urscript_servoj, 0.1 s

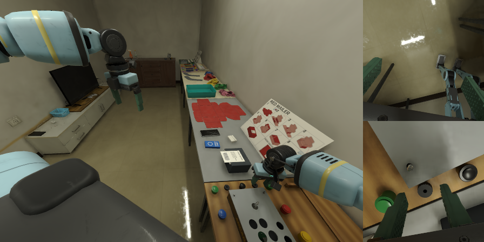R joints 94 22 -106 66 -91 68 -152, 562 -163 61, 0 1 -100, -31 95 1, 45. L joints -6 125 25 100 122 -85 22, 419 425 413, 0 0 -100, 0 -100 0, 110. Torso joints 489. Base. Camera 129 40 647, 72 37 -59, 45 -89 0
servoj([1.6381, 0.3770, -1.8440, 1.1483, -1.5898, 1.1812, -2.6553]) # right
rq_move(150) # right
servoj([-0.1043, 2.1853, 0.4365, 1.7370, 2.1330, -1.4862, 0.3876]) # left
rq_move(0) # left
set_torso([0.489])
set_base([0.000, 0.000, 0.0000])

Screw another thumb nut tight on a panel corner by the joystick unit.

servoj([1.6156, 0.3474, -1.8412, 1.0872, -1.5874, 1.1709, -2.6929]) # right
rq_move(159) # right
servoj([-0.1056, 2.1853, 0.4367, 1.7356, 2.1332, -1.4861, 0.3866]) # left
set_base([0.000, 0.000, -0.0002])
